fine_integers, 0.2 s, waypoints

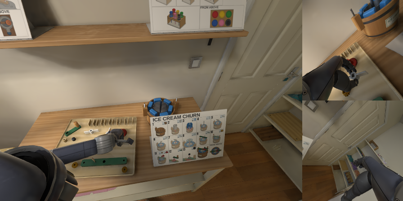R 357 -401 1280, 26 -33 -91, 89 -29 36, 96, tips 15 -12 123, 21 106 124, 4 106 125, -13 107 122, -28 104 102. L 391 292 926, 0 0 -100, -95 -31 0, 17, tips 15 -30 125, 23 -63 125, 6 -62 126, -10 -42 56, -22 -41 51. Base. Camera 110 23 1598, 69 20 -69, 28 -96 0
35670,-40099,127987,22301,15374,382,9600,1494,-1203,12306,2111,10564,12424,395,10632,12533,-1254,10668,12163,-2815,10435,10223,39130,29202,92608,-25404,18464,-31,1690,1543,-3039,12451,2346,-6294,12541,649,-6165,12550,-980,-4181,5624,-2175,-4113,5096,0,0,0

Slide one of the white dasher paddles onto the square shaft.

35690,-40104,127968,22302,15380,372,9600,1492,-1200,12307,2112,10562,12425,393,10631,12533,-1256,10665,12164,-2816,10434,10224,42329,27391,95864,-25882,17795,-20,166,1552,-4033,12214,2273,-5886,12349,645,-5593,12332,-992,-4179,5625,-2127,-4091,5097,2,-6,-1
